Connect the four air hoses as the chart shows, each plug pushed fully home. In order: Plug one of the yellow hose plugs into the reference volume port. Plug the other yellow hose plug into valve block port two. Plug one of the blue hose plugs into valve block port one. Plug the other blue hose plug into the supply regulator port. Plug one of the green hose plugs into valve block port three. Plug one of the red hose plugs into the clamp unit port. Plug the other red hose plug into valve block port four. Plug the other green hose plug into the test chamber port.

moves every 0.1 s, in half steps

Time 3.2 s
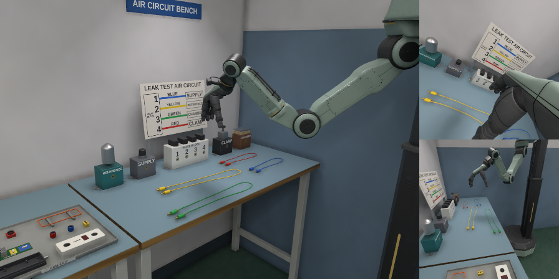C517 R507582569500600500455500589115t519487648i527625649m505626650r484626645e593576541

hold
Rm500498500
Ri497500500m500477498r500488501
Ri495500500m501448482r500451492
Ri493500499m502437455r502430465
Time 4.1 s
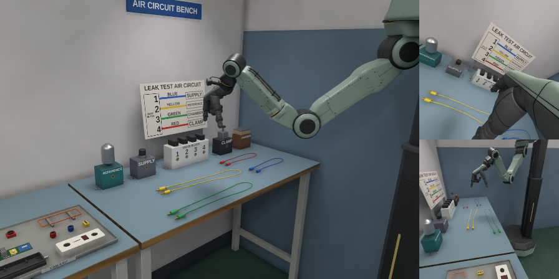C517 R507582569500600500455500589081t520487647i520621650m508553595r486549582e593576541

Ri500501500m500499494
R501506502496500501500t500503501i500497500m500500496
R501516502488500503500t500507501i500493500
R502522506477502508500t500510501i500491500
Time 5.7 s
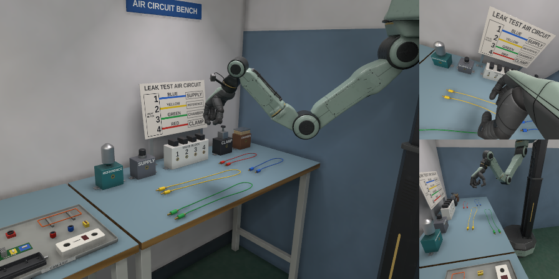C517 R506587568491596473455521587019t522529629i523581631m508553589r487548580e596579549

R499500498t500502500 B506500533
R498500497t500501500 B508500542
Rt500502500 B510500549
Rt500500499i500498499 B511501555
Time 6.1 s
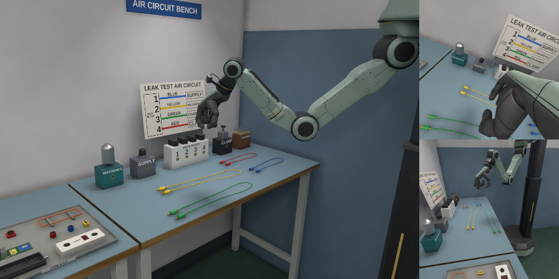C517 R500587549495596472445521581014t522533629i524578631m508553589r487548580e592579542

R500500500t500504498i500495498m500500497r500501497 B512501559
Rt500501500i499500500m500500501r500501500 B512501561
Ri500502501m500500501r500500501 B512501561
R502500499 B512501560
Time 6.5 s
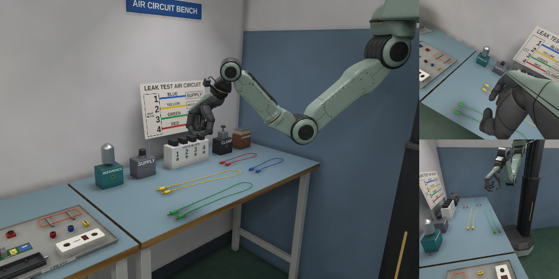C517 R495587519500596471431521569011t522535629i523577630m508552589r487549580e586579529

Ri500501500 B512501556
B510500550
B508500542
B507500534
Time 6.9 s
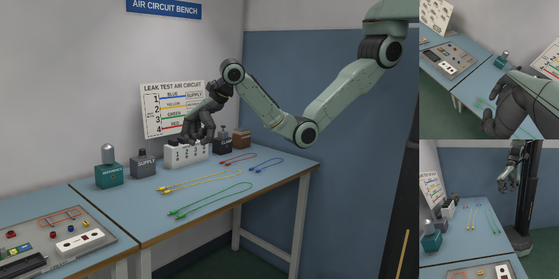C517 R495587495505596472421521557012t522534629i523578630m508553589r487548580e584579519

R501498502 B505500525
B503500514
R499500506
hold
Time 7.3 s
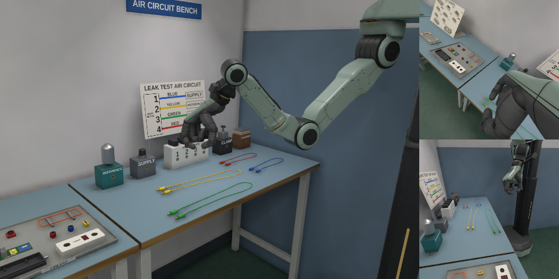C517 R496587487506596472418521553012t522534629i523578630m508553589r487548580e583579516

hold
hold
hold
R494510516500504500500
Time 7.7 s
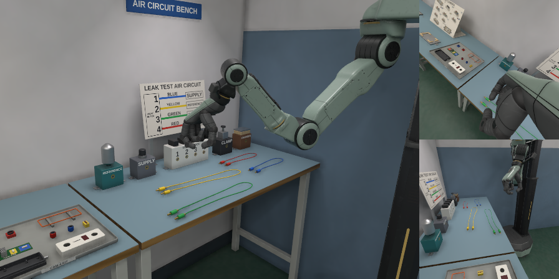C517 R496587488506596472418521553012t522534629i523578630m508553589r487548580e583579516

R486524536503508501500
R475544560503510501500
R467560580503512501500
R464570589504512502500
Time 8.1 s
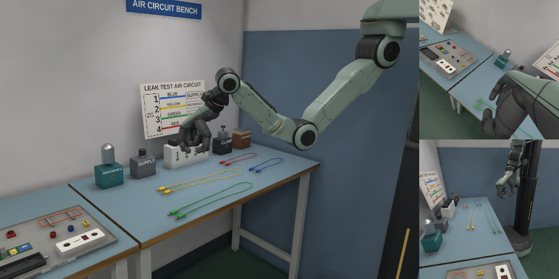C517 R490596500504596473422520560012t522534629i523578630m508553589r487548580e584582522

R464570589504510502500
R465570588503510501500
R464570587503510501500
R464572587504510502500
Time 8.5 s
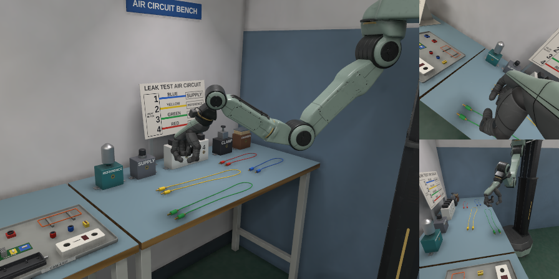C517 R482612520502597475427519566012t522534629i523578630m508553589r487548580e585584531

R464572587504510502500
R464572587504510502500
R466572586504510502500
R466576586504510502500
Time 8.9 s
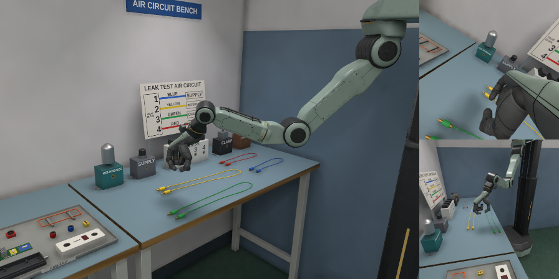C517 R475628539501597477432517571012t522534629i523578630m508553589r487548580e583583538

R465576581504510502500
R472572569504508502500
R476562554504508502500
R486548536504506502500
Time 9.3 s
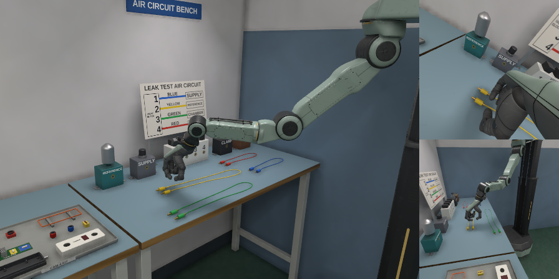C517 R468644555499598479437516576012t522534629i523578630m508553589r487548580e577578544

R492530517
R496514505
hold
hold
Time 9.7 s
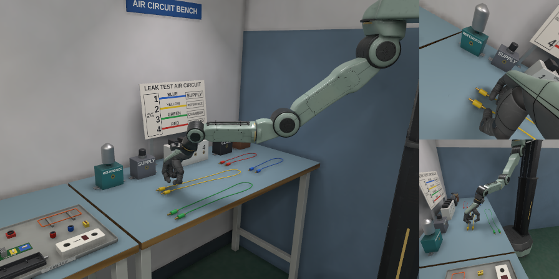C517 R467648557498598480437514576012t522534629i523578630m508553589r487548580e576576545

hold
hold
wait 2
R492518488507502507500
R486534478516502513500
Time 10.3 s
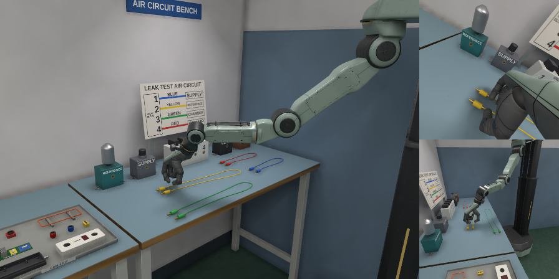C517 R466650556496598483437511577012t522534629i523578630m508553589r487548580e576576544

R488536479515500512500
R491526487511500509500
R502516489
R511508488
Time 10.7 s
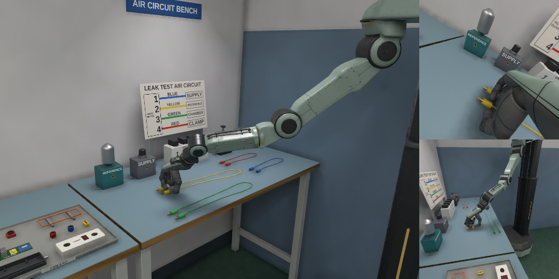C517 R464656553490599491437500578012t522534629i523578630m508553589r487548580e576576540

R512510489
R506514491
R503512493
R501508497
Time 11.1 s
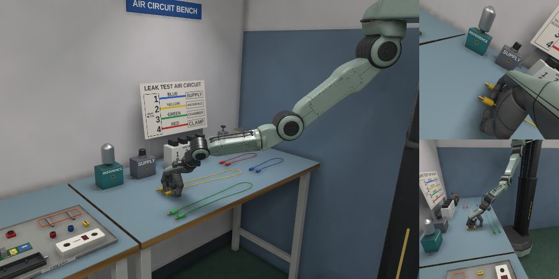C517 R466658551489599491437500578012t522534629i523579630m508553589r487548580e577578539

hold
hold
Rt500502500i500499500
Rt500505500i500495500
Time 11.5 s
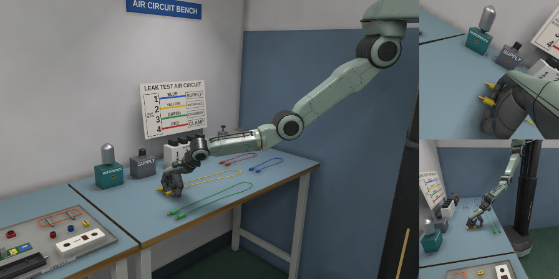C517 R466658551489599491437500578012t522535629i523578630m508553589r487548580e577577539

hold
Ri501495500
Ri501495500
Ri501495500
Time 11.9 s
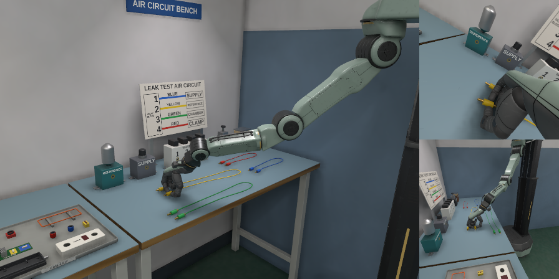C517 R466658551489599491437500578004t522539629i524573630m508553589r487548580e577577539

Rt500501500i500495500
Rt500498500i500499500
Rt501510495i502490494m500500498r500500498
Rt503522488i504480487m500500496r500500496
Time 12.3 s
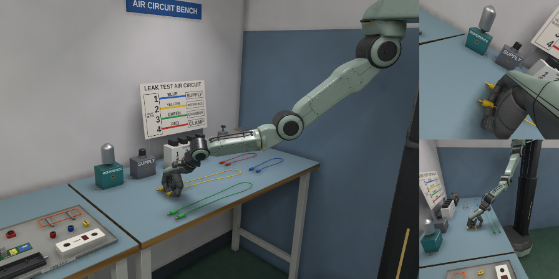C517 R466659551489599491437500578002t522540628i525569630m508553589r487548580e577577539

Rt504529482i506475482
Rt504527483m500500496r500500496
Rt504528483i505474482m500500496r500500497
Rm500500496r500500497
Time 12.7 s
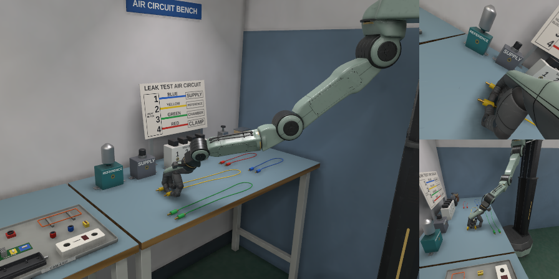C517 R466659551489599491437500578000t522543627i525569629m508553584r487549574e577577539

Rm500500496r500501497
R500498500i506473481m500500496r500501497
R500490500
R502478499m500500497r500501497
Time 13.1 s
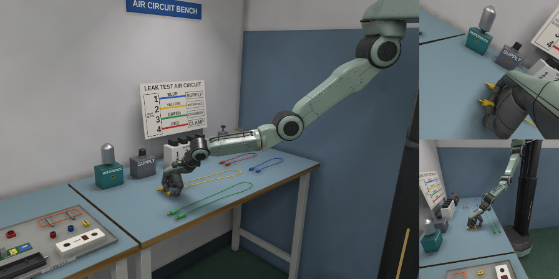C517 R466658551489599491437500578000t522543627i525568630m508553579r487549571e577578539

R506458498497500499500
R512442497491500497500m500501498r500501498
R526436492481500493500
R539444486476500490500t505528483r500501499
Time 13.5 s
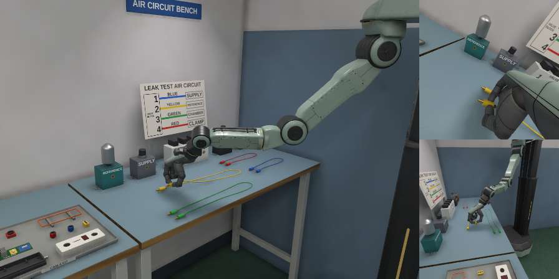C517 R469646549491598484437507578000t522543627i525568630m508554576r486551568e582583541

R535462488476500490500
R523480492483500492500
R511494495491500494500
hold
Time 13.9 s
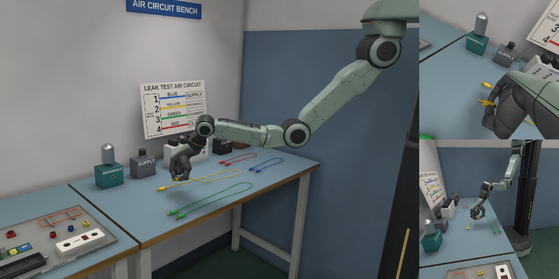C517 R475641547497596472438520576000t522543627i525568630m508554576r486551568e585586543

hold
R501500502
hold
B502500504
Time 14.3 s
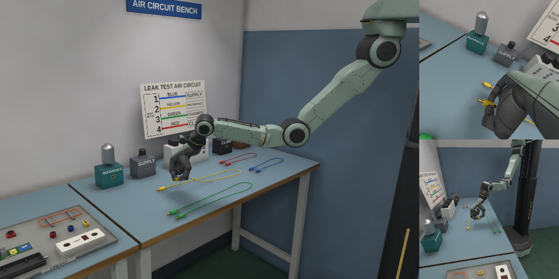C517 R475641547497596471438521576000t522543627i525568630m508554576r486551568e585585543

B505500510
B508500517
B511500523
R499502498 B514500530
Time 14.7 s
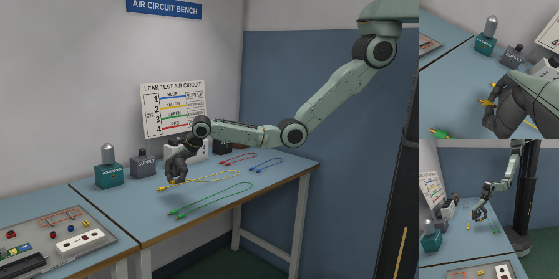C517 R471641538499596471434521572000t522543627i525568630m508554576r486551568e582585541

B518501536
R499500498 B521501542
R499500498 B523501546
B525501550
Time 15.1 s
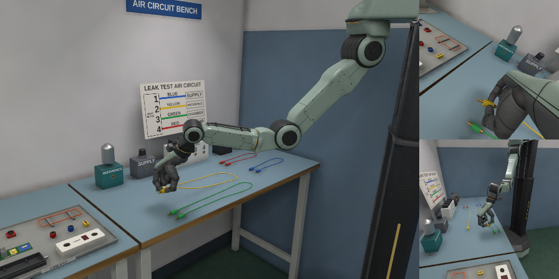C517 R464641516503596471425521563000t522543627i525568630m508554576r486551568e573585534

B527501555
B529502559
R499500498 B530502563
B531502563
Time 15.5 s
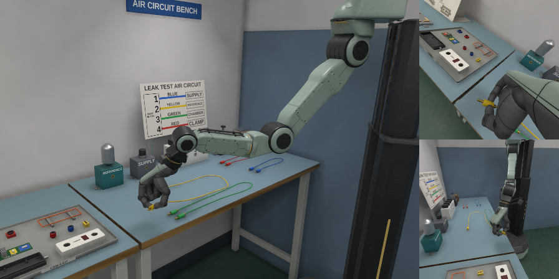C517 R459641484508596472415521548000t522543627i525568630m508554576r486551568e563585522

B532502564
R502500499 B533502566
B534502567
B534502567
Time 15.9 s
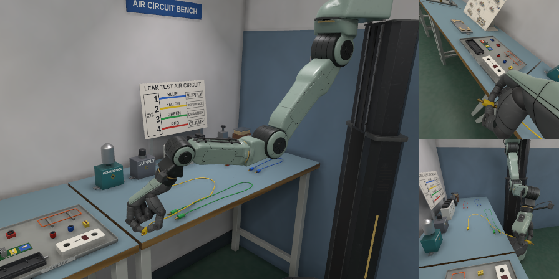C517 R460641448513596475407521529000t522543627i525568630m508554576r486551568e555585508

B533502566
B531502564
B530502562
R501498502 B529502559
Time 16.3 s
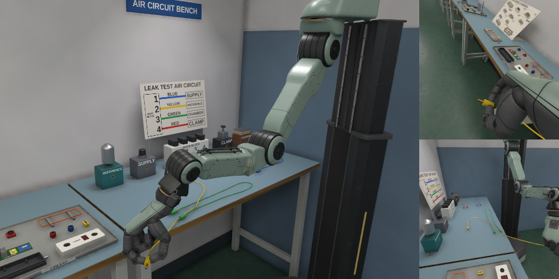C517 R468641415518596478403521510000t522543627i525568630m508554576r486551568e549585492

B528502555
B526502550
B523502545
B520501540
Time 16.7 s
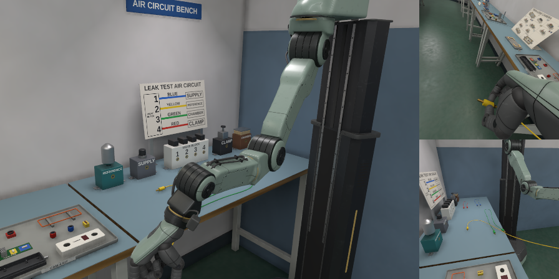C517 R479641391521596481402521495000t522543627i525568630m508554576r486551568e547585479

R501498502 B517501534
B515501530
B512501525
R498500501 B509501518
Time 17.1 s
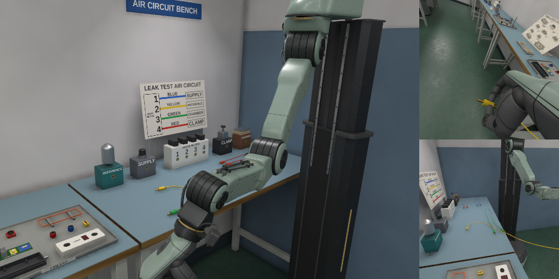C517 R486641378523596483403521487000t522543627i525568630m508554576r486551568e547585471

R497498502 B505501511
hold
Rt506528483
hold
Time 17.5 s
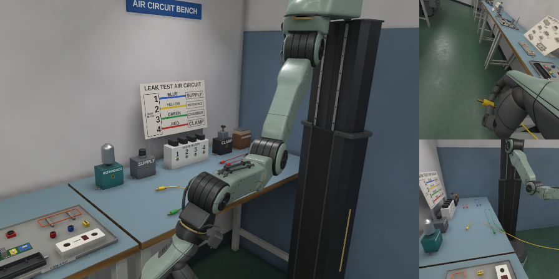C517 R487641377523596483403521486000t522543627i525568630m508554576r486551568e546585469

hold
R500502500
hold
hold
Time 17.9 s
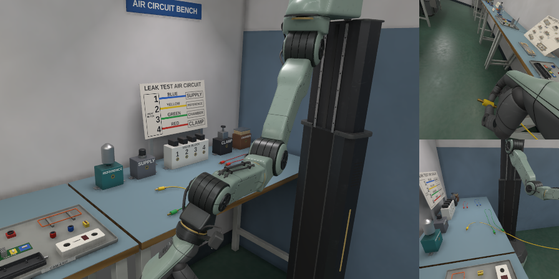C517 R487641377523596483403521485000t522543627i525568630m508554576r486551568e547585469

hold
B500500500
R497500507501508497500
R493498519501524494500
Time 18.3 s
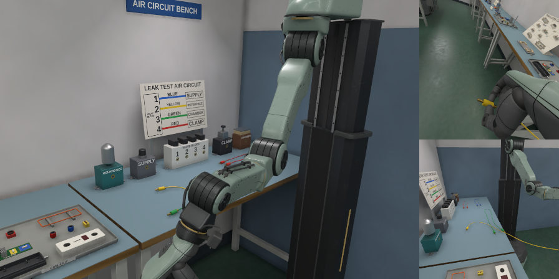C517 R487641378524595482403522490000t522543627i525568630m508554576r486551568e546585469

R480496549500542493500
R466496590499554488500
R457496615498558487500
R455498624497556488500
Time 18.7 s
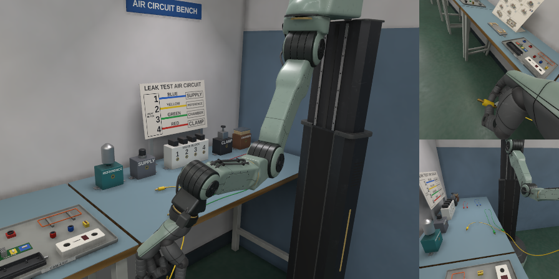C517 R479640398522593471409530529000t522543627i525568630m508554576r486551568e546590477

R455498624498552489500
R454500622498548489500
R454500622496546491500
R455500624497546492500
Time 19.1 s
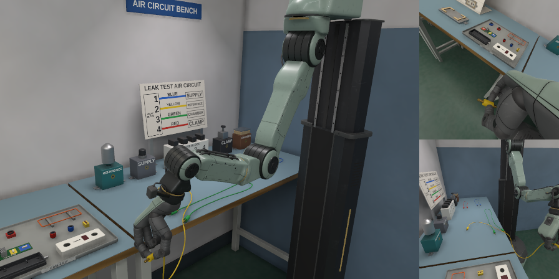C517 R469639424515590460428538558000t522543627i525568630m508554576r486551568e545596490

R455500624496544493500
R455500624496542493500
R455500624496542493500
R456500621494542494500
